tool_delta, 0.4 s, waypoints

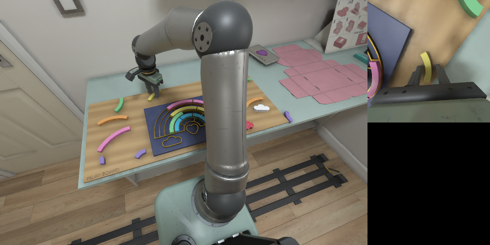R -147 501 523, 0 100 0, -80 0 60, 38. Base. Head -17 55. Camera 1333, 0 82 57, 100 0 0

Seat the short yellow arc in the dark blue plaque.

R500500500500500500462 B500500500 E499500
